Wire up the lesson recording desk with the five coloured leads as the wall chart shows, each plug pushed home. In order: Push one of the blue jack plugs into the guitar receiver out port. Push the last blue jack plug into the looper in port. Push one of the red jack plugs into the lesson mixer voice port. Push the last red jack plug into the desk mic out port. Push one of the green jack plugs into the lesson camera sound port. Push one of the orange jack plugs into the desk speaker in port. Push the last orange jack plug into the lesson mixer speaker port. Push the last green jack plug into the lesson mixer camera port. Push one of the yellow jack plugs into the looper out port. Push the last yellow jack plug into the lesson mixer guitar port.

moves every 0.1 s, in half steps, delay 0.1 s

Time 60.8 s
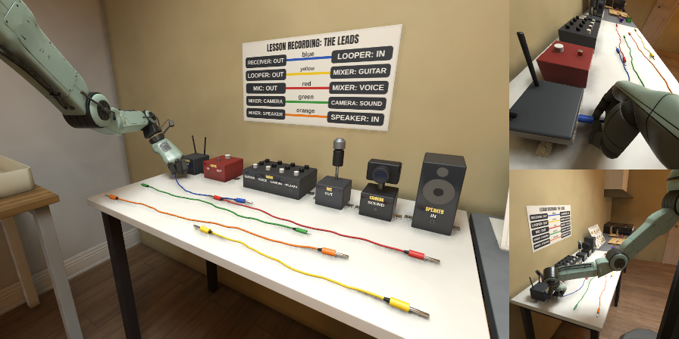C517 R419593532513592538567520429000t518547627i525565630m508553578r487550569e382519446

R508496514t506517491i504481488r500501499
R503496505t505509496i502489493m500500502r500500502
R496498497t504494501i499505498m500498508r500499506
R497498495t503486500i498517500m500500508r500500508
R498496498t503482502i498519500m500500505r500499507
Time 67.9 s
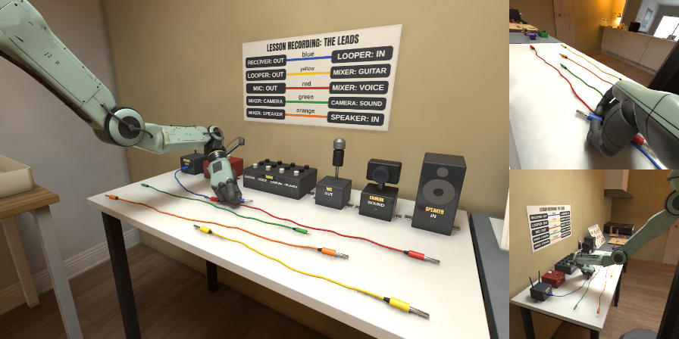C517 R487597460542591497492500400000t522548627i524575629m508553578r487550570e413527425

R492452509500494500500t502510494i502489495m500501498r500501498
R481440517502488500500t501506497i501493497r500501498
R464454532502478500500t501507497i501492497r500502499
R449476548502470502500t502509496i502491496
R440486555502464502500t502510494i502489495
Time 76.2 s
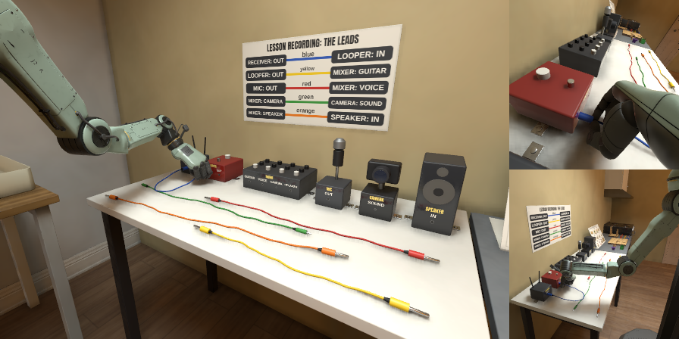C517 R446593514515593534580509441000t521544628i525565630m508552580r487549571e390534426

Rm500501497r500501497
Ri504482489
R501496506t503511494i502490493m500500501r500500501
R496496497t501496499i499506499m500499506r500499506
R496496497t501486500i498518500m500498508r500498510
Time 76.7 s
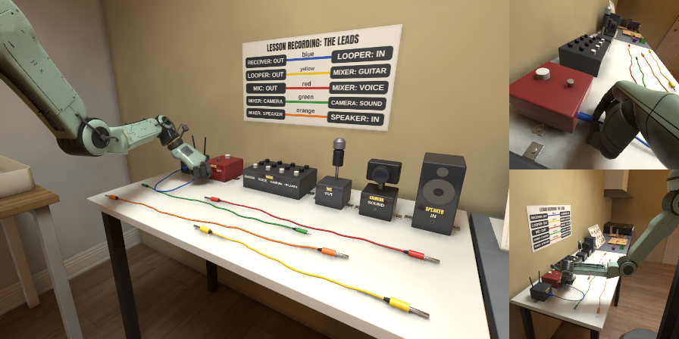C517 R446593513515593535581509442000t522544628i525566629m508552580r487550571e389534425

R496494497t501487500i498519501m500500509
R495484493t500487502m499501507r500500505
R496472489500498500500t499494501i499504501r500500502
R500462478500492500500t500498500
R504458466500484498500
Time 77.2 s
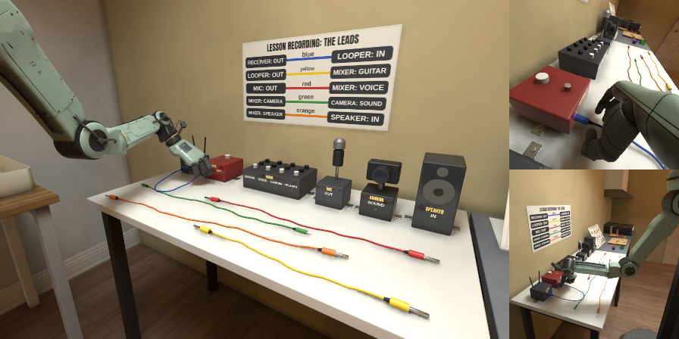C517 R445587511514593535583509444021t522528629i522584631m507552590r487548580e388537421

R512472453500474498500
R519486447500466498500
R522496445501464496500
R524498445501464496500
R522500445501464496500
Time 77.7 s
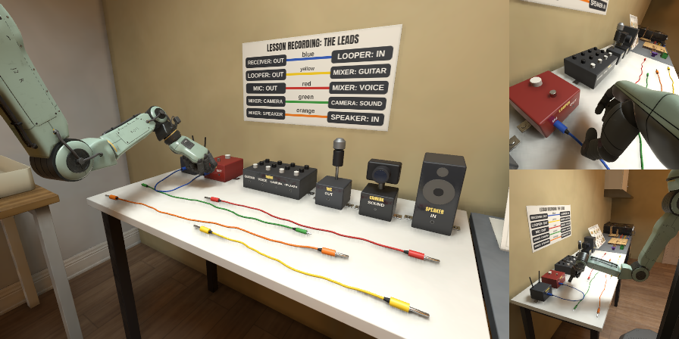C517 R449582497505592538596507472021t523529628i522584631m507552590r487548580e386545400

R521502447503466496500
R522504445503466496500
R522506445503464496500
R521508447503464496500
R523508447503464496500
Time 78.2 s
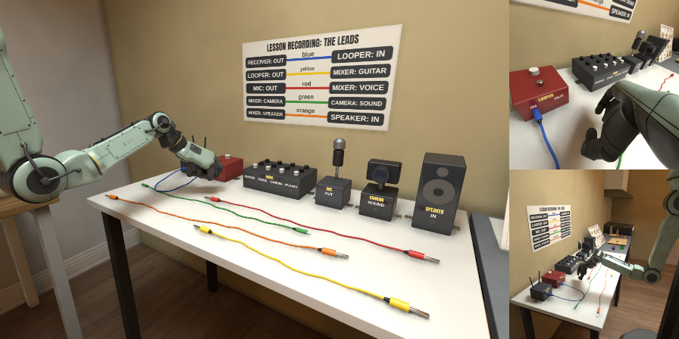C517 R455583482493592540600504507021t523529628i522584631m507552590r487548580e382548382

R523510447503466496500
R521514447502466498500
R521516447502464498500
R521516449502464498500
R518516452502468498500
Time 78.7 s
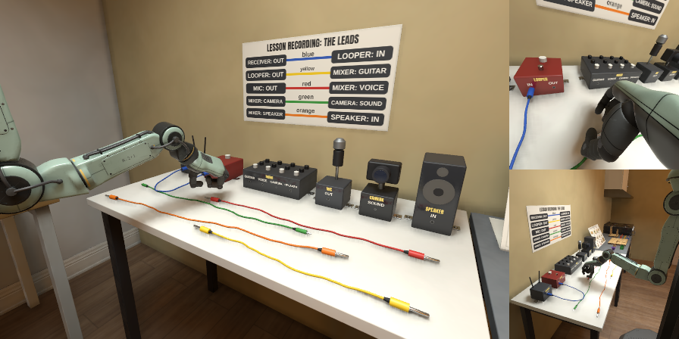C517 R461587467481591538591502541021t523529628i522584631m507552590r487548580e379549376

R517514460502474498500
R513510472502482498500
R507506481500488498500
hold
R500502498500498500500
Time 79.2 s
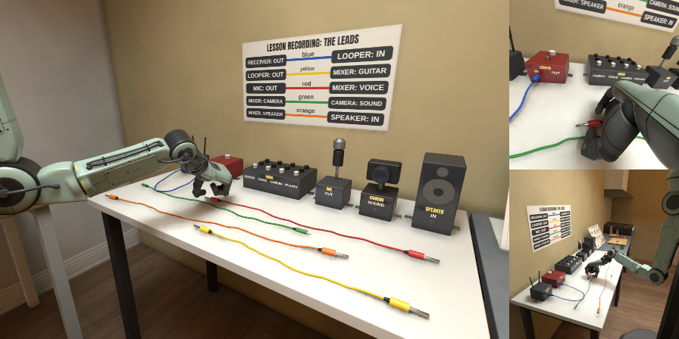C517 R463589460477590536584500555021t523529628i522584631m507552590r487548580e380549376

hold
hold
hold
R508508503500498500500t500503500i501496499
R515516509500496500500t500505500i501494499
R521526510500494500500i501495500
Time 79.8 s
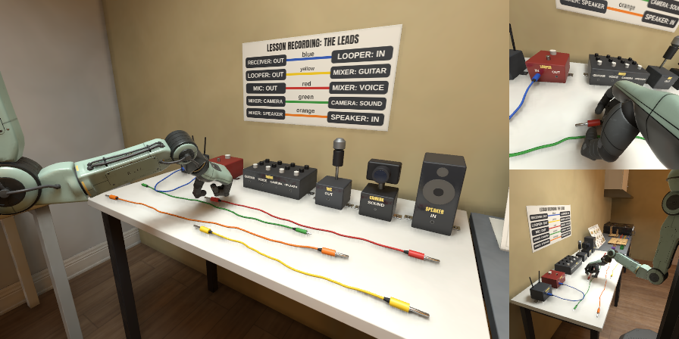C517 R464591460476590536583500556018t523530628i523582630m507552590r487548580e382549377

R521534510500494500500i500495500
R513532506i500495500
R504522503t499501500i500495500
R498512500t500502500i501495500
Rt500504500i501495500
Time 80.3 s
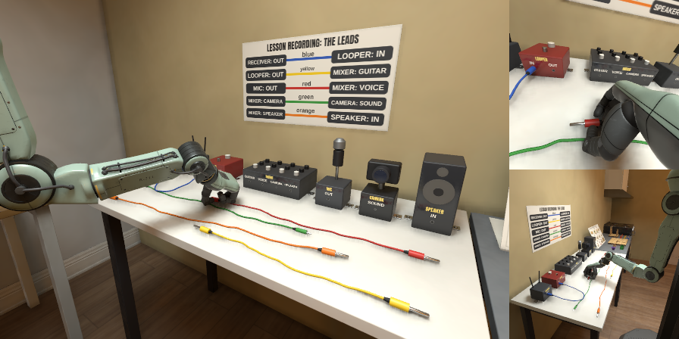C517 R468598462475590535581500559011t523534628i524575631m507552590r487548580e385548379

Rt500504500i501495500
Rt499504500i500495500
Rt499504500i500498500
Rt500505498i501495497m500500498r500500499
Rt500511495i502490494m501500496r500500496
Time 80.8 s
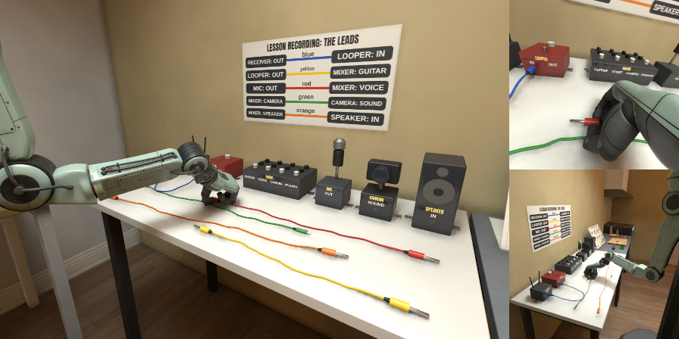C517 R468598462475590535581500559005t523537629i524569631m507552590r487548580e385548379

R500502500t501516493i503485492
R500488500m500500496r500500496
R502470500m500500496r500500497
R506450501500506500500t501511495i497491496m500500496r500500497
R510440502498516500500t501507497i495495498m500500496r500501497
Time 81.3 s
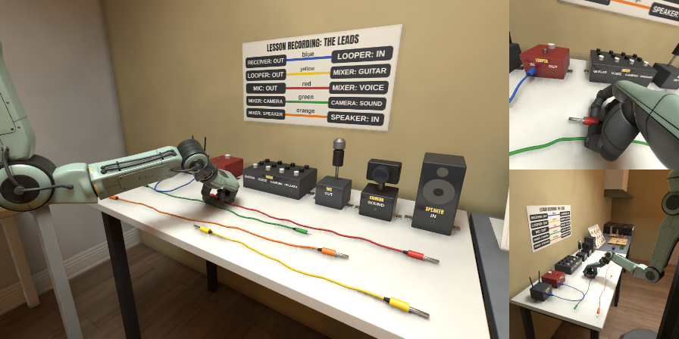C517 R468593462475590535582500558001t522539629i530565629m508552583r487548574e385548379

R516458503498526502500m500500496r500501497
R524480504498532502500t502509496i501492496m500500496r500501497
R528490505496534501500t501511495i502491495m500500497r500501497
R528490505496536501500t501513494i502489494m500501497
R525492506498538502500t501514493i502488493r500501498
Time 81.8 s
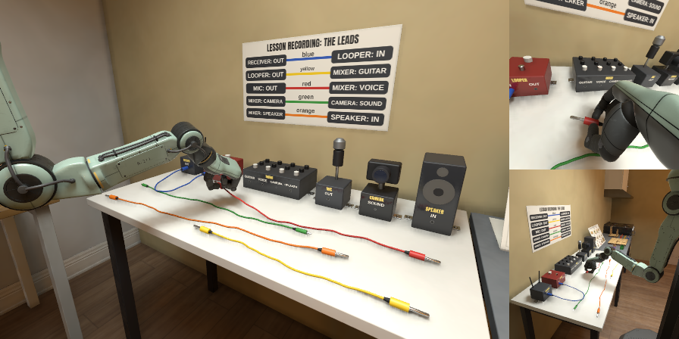C517 R474585463484591538594502533002t522539629i525566630m508552577r487550569e386548380

R525494506498538502500t502515492i503487492m500501499r500502499
R526498504498536502500
R526498504498536502500
R525500506496536501500t501515493
R527500507496536501500
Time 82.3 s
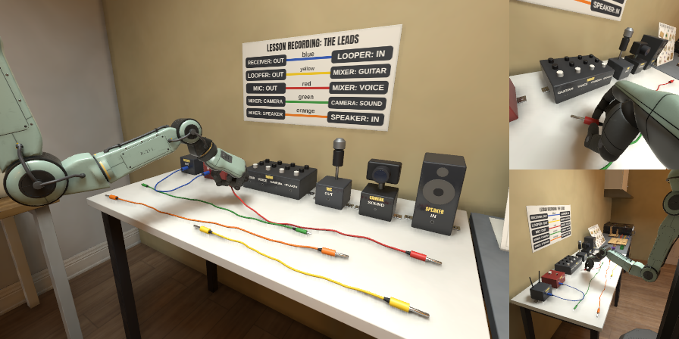C517 R482584464497592540600505498002t522539629i525566630m508554576r487552568e389547385

R526502504497536504500
R525502506497536504500
R525504506498536502500
R527504507498536502500
R527506507499536504500
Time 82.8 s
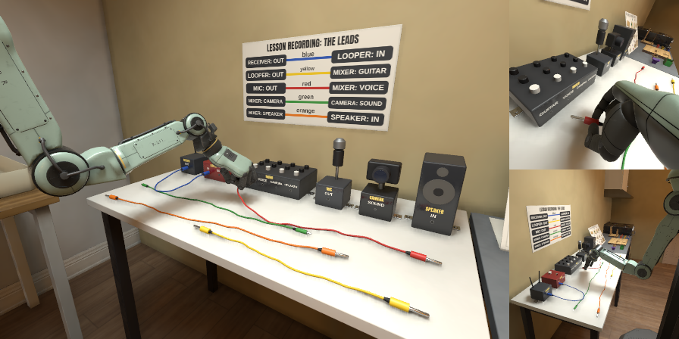C517 R490585466508593537593507463002t522539629i525566630m508554576r487552568e396545394

R525508506499536504500
R525516508498530502500
R522524512498524502500
R516528513500514502500t500513494r500500499
R510524512t501514493
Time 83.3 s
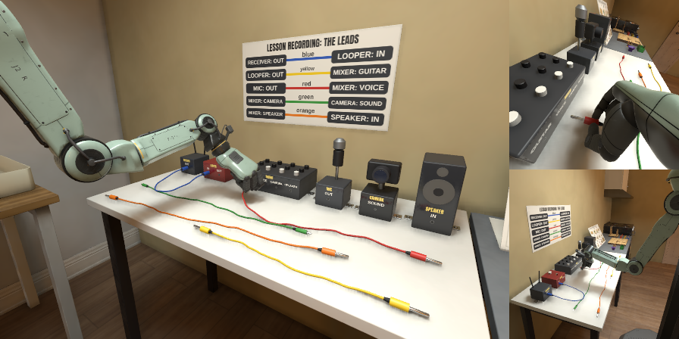C517 R497589468515593533578509438002t522539629i525566630m508554576r487552568e403541403

R505514507t501515493i503486492
Rt501515493
Rt500513494i502488493
Rt500508496i502491495m500501499
R500500500t500506497i502493496
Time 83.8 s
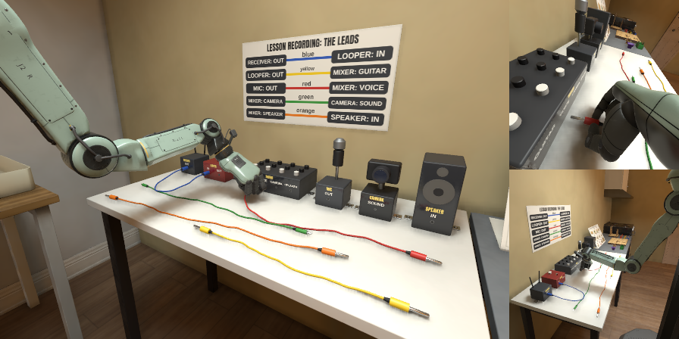C517 R498592470515593533578509438002t521539629i525566630m508554576r487552567e404540404

Rt500506497
hold
Ri500494497m500500501
hold
hold
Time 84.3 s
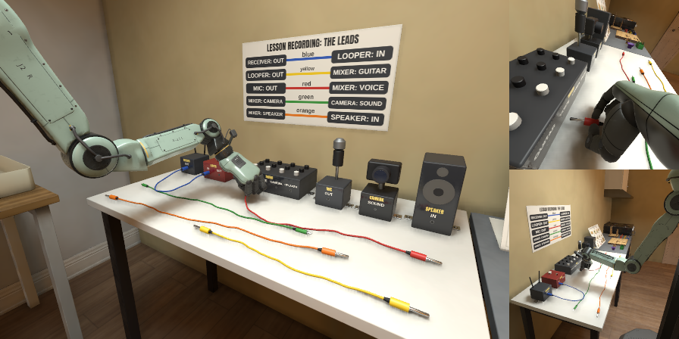C517 R498592470515593533578509438003t521539629i525566630m508555575r487552567e404540404

hold
hold
R502500500498506500500
R504498503498510500500
R503498505500510500500
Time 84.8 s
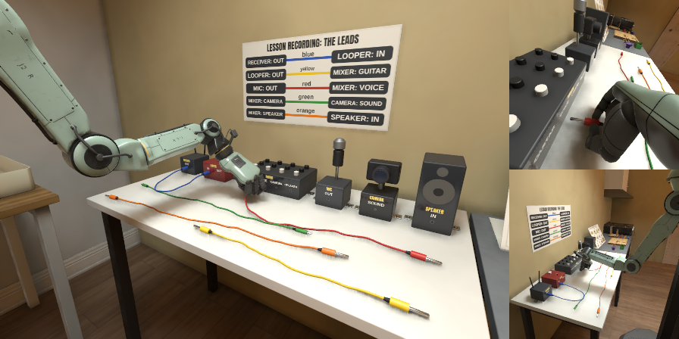C517 R499592470517593532575509435003t520539629i525566630m508555576r487552567e405540405

R503498507500510500500
R503498505498512500500
R505498505498512500500
R507498509500508500500
R510498512500506500500
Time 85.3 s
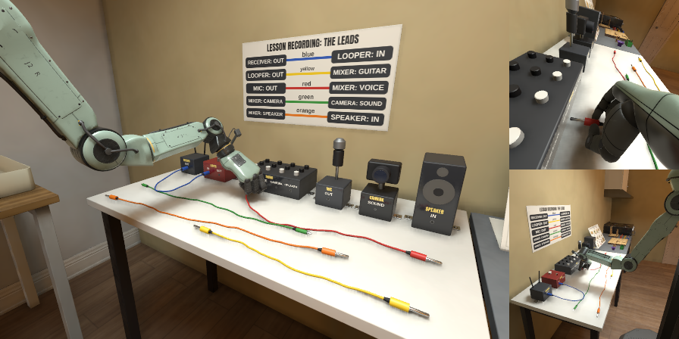C517 R500592472520593530569508428003t520539629i525566630m508555576r487552567e408537409

R510502514
R511500518502502498500
R509500516502504498500
R506500511500506500500
R506498511500506500500t501508497i502492496
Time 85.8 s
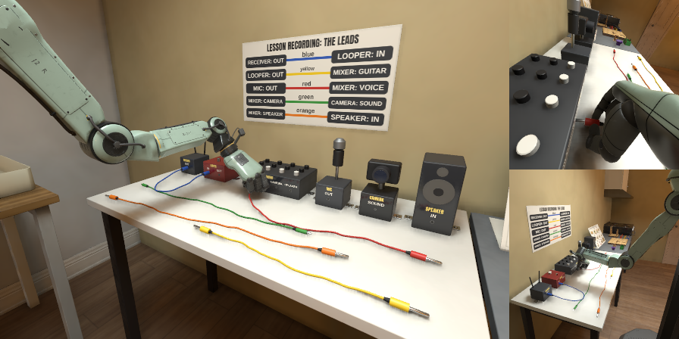C517 R502592475522593529566508425003t519539628i525566630m508555576r487552567e411534414

R506498511500506500500t502509497i502491495
R507498509t503510496i502490494
R503500505500502500500t503512495i502488493
Rt503513494i502487492
Rt504515493i502486491
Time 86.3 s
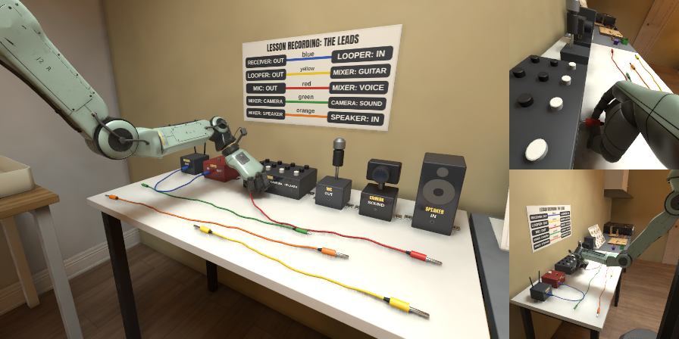C517 R503592476523593528563508423002t518539628i528565630m508555576r487552567e412533416

Ri500487492
Rt504516493i499486492
Rt505512496i501489494m500500499
R500500500t506513495i503487492
Rt503508497i501492495m500499500
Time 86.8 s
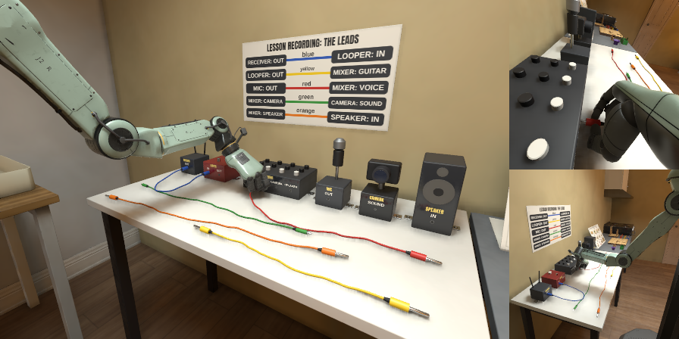C517 R503592476523593528563508423001t518540629i527566631m508555575r487552567e412533416

R500500500t500501499i499498499m500500501
Rt500500499i500501500
Rt499499500
Rt500499500i499501500
Ri499501500
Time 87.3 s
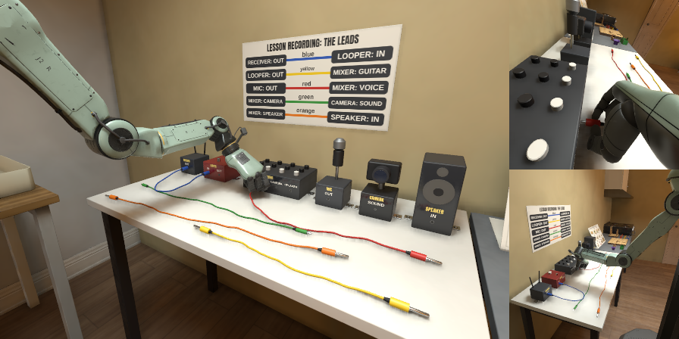C517 R503592476523593529563508423004t517538629i525567631m508554576r487552567e412533416

R497502495t500496500i499504500
R492502490t500495499i499505499
R486502485
R486502485t502501500i499504500m500499505r500498505
R488502488t504504500i500502500m500498509r500498506
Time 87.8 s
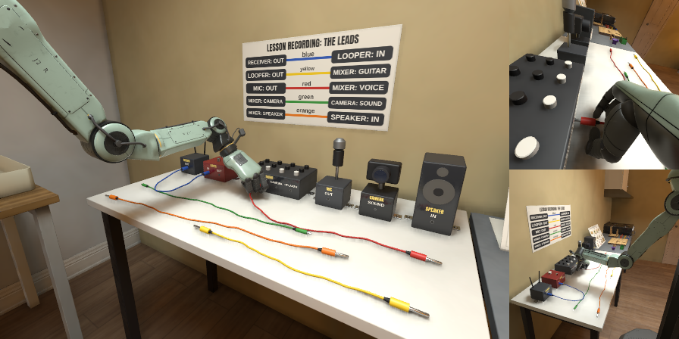C517 R501592474523593529563508423012t517533628i524573630m508554577r487551568e410535413

Rt504505500m500498509r500499506
Rt503503500m500500507r500499507
Rm500500505r500499506
Rr500499505
Rt501501500i500498500
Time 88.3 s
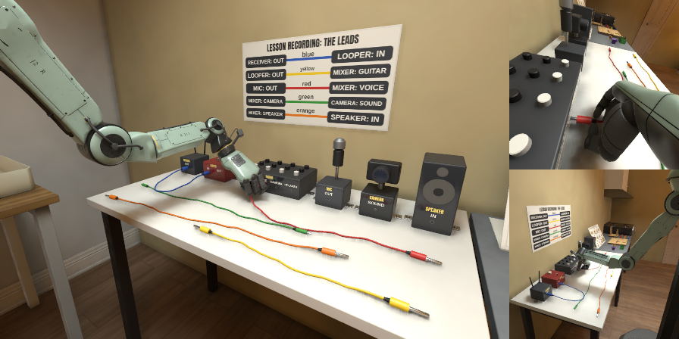C517 R500593473523593528563508423006t522538628i524574630m508552589r487549579e409536412

R498500498t500504500i500495500
hold
R498500498t500504500i500495500
Rt500503500i500495500
Rt500503500i500495500
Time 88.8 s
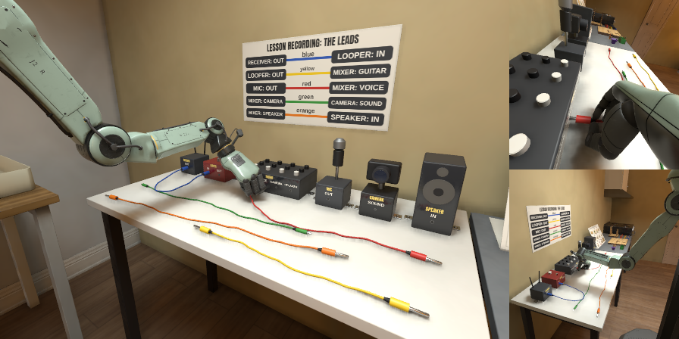C517 R500593472523593529563508423000t522542628i524568631m508552589r487549579e409536412

Rt500503500i500495500
R502500502t500501499i500498499
R503500505t502509496i502491495m500500498r500500498
R506500511t503517491i504484490m500500496r500500496
R511498518t503520489i504481488
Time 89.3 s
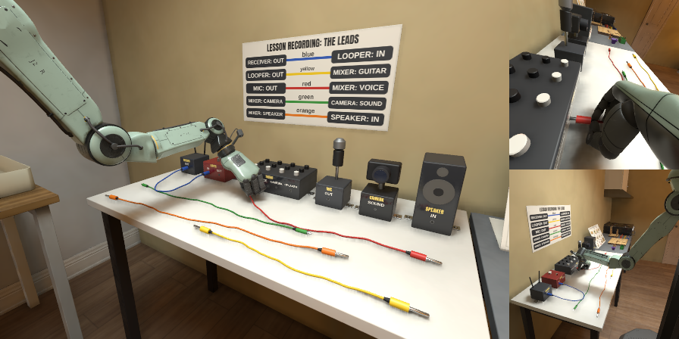C517 R500593473522593528563508423000t521545628i525565630m508552587r487549577e409535413

R514496525m500500496r500500497
R516496527t505518490m500500496r500500497
R518496527m500500496r500500497
R514498525i504481488m500500496r500500497
R509498518m500500496r500501497
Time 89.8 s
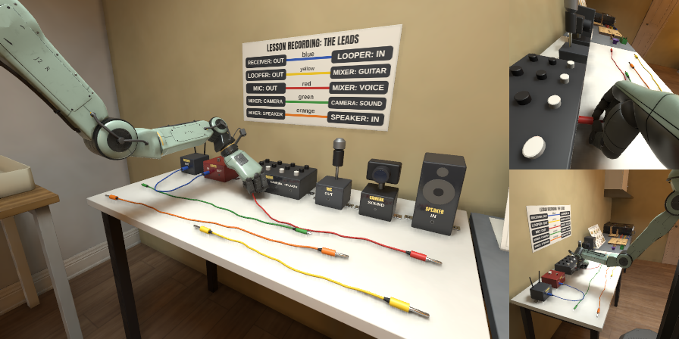C517 R503593476523593528563508422000t518547626i525565630m508552581r487549572e412533416

hold
Rm500501497r500501497
hold
hold
R501498504t507515492i504483489r500501499
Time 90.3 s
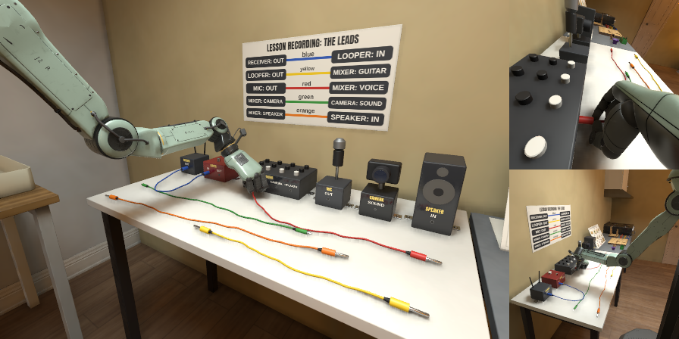C517 R503593476523593528563508422000t518547626i525565630m508553577r487550569e412533416

R496498497t506505497i502494494m500500504r500500503
R496500497t504491502i499511499m500498509r500498507
R496496497t503484503i498518500m500499512r500497509
R497482495t503482503i497520501r500499508
R495470495t502485503i498511501
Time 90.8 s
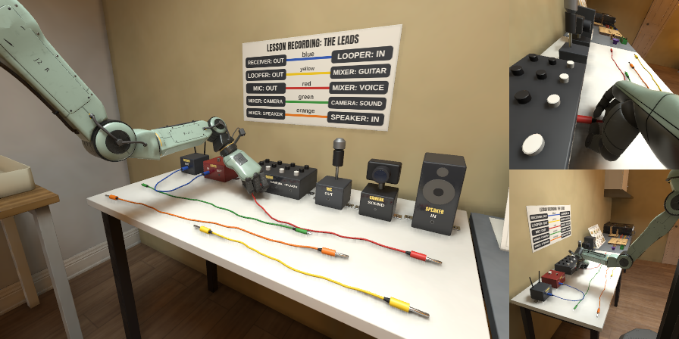C517 R502591475523593529563508423015t522533629i523581630m508552588r487548578e411534415

R483458495500498500500t501495499i499503500
R464448498500496498500t500500499
R436454507499494496500i500499500
R413466520499492496500
R402480526499492496500
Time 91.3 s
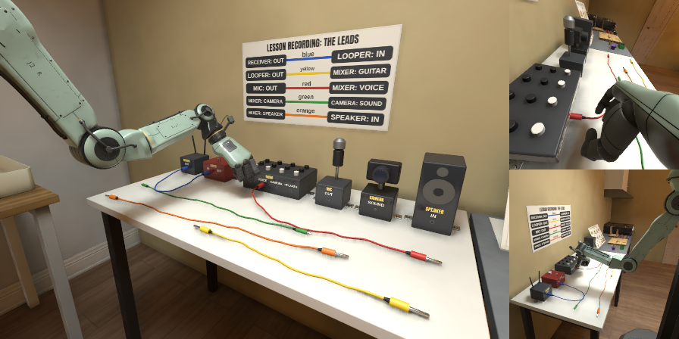C517 R488579477524592530567507426021t522528629i522584630m508552589r487549580e402539410

R402490528499492496500
R413502523501492496500
R426508520500492498500
R447510515500494498500
R466508510
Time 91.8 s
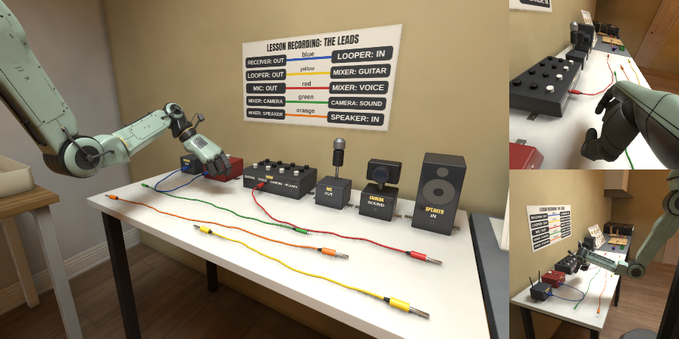C517 R466579483526592531572504431021t522528629i523584630m508552589r487549580e391542406

R483504505500498500500
hold
hold
hold
B500500498
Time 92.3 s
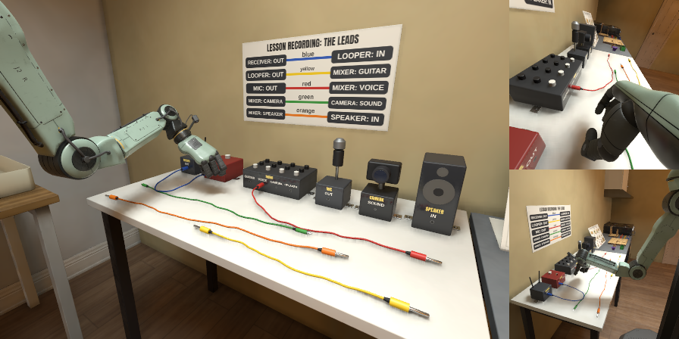C517 R464579483525592531572504431021t522528629i523584630m508552589r487549580e391543406

B500500492
B500500482
B500500472
R502500498 B499500463
B499500455
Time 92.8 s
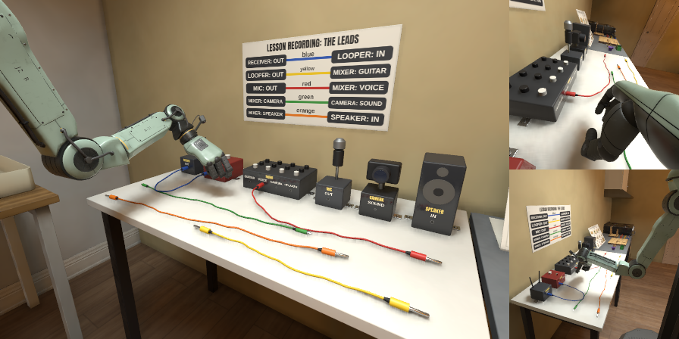C517 R475579475528592529567503425021t522528629i523584630m508552589r487549580e395543404

R500500498 B499500449
R500500498 B499500444
B499500441
B500500438
B499500437
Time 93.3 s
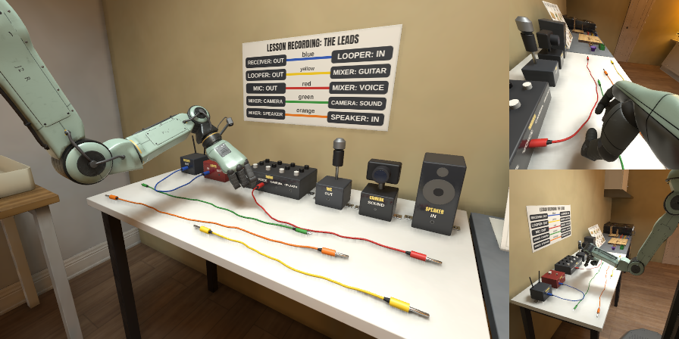C517 R496579452533592523551504414021t522528629i523584630m508552589r487549580e402543399

B499500438
B499500440
B499500442
B499500447
B500500454
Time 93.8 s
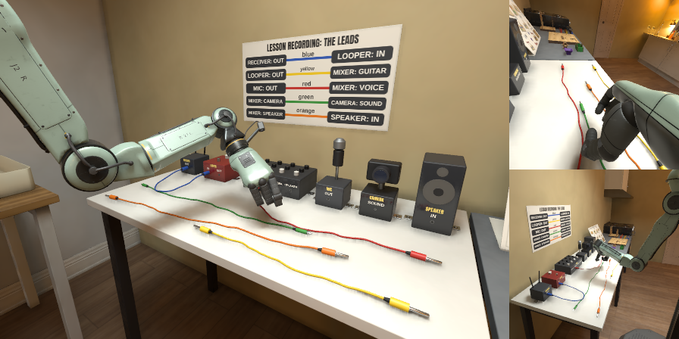C517 R516579417538592514528504404021t522528629i523584630m508552589r487549580e413543388

B500500461
B499500470
R500500502 B499500479
B500500488
R500500502 B502500494
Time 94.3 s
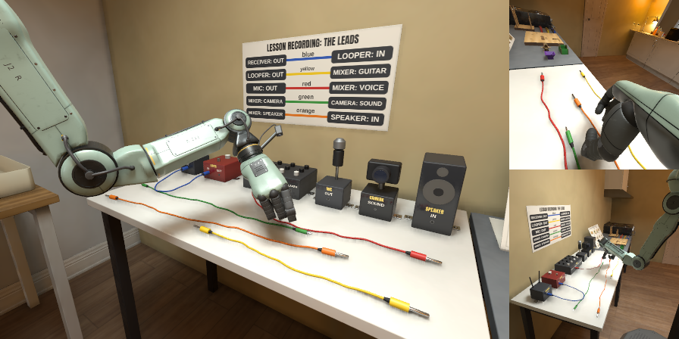C517 R521579401539592511518504402021t522528629i523584630m508552589r487549580e416543383

B509500491
B520500480
R504502501 B531499469
B540499459
B548498452
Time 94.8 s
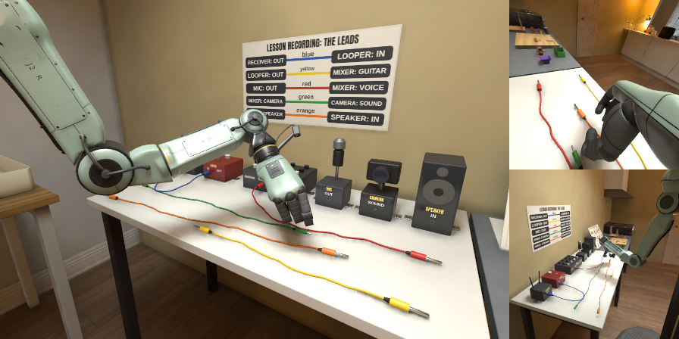C517 R536579393540591507508504400021t522528629i523584630m508552589r487549580e430543385

R502502498 B553498446
B555497444
B554497444
B551498449
R498498500 B545498455
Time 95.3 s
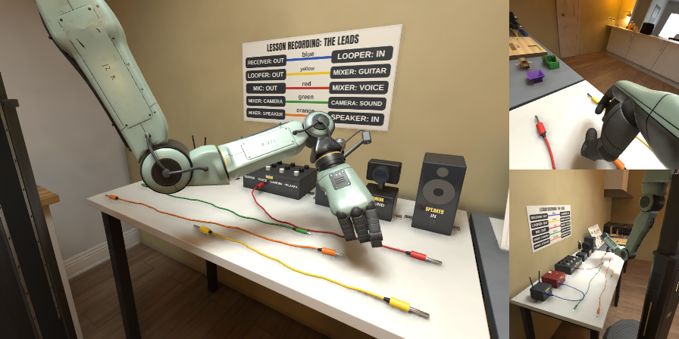C517 R567580372540592498487504401021t522528629i523584630m508552589r487549580e461543386

B537498461
B528499472
B517499485
R497498504
hold
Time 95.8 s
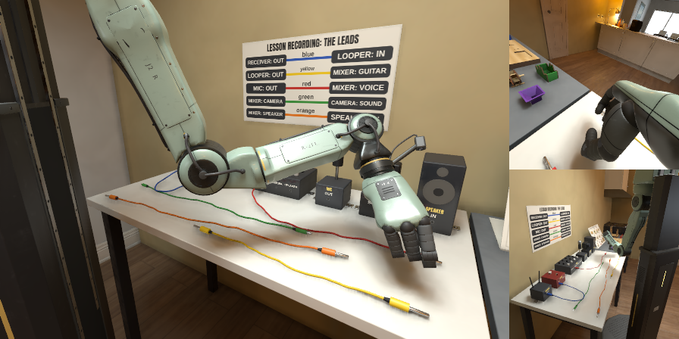C517 R579580361540592495478504403021t522528629i523584630m508552589r487549580e475543384

R496496501
hold
hold
hold
hold
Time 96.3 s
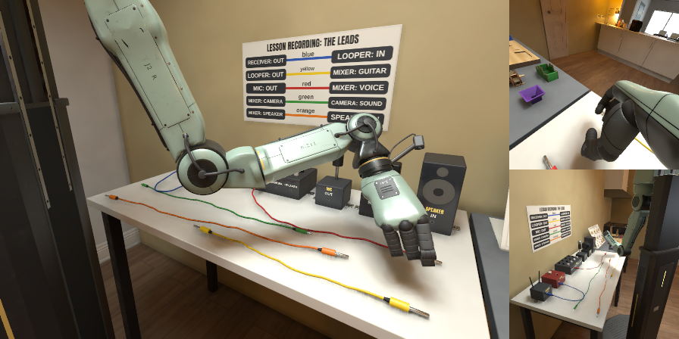C517 R579580361540592494478504402021t522528629i523584630m508552589r487549580e474543384

hold
hold
hold
R506500511
R514500527498498500500
